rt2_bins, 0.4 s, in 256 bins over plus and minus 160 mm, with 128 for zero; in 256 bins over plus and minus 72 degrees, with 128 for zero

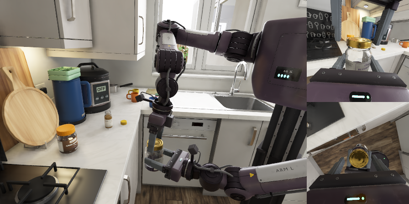R 449 -303 145, 10 -6 -99, -89 -46 -6, 85. L 449 -310 84, 32 -95 0, -95 -32 0, 69. Camera 801 42 477, -65 -68 -34, -73 68 4

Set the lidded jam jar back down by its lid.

0 129 126 124 113 125 179 151 128 128 128 128 128 128 118
